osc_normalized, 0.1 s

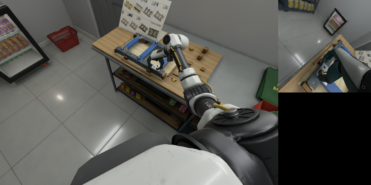R 537 -383 102, 0 0 -100, 73 68 0, 48, tips 14 13 124, 24 76 125, 6 77 126, -10 40 66, -21 39 60. Base. Head -26 57. Camera 56 -37 709, 48 -23 -84, -44 -90 0

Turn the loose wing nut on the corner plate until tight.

[0.000, 0.000, 0.000, 0.000, 0.000, 0.000, 0.14, 0.002, 0.007, 0.004, 0.000, 0.000, 0.000, 0.000, 0.000, 0.000, 0.000, 0.000, 0.000, 0.000, 0.000, 0.000, 0.000, 0.000, 0.000, 0.000, 0.000]
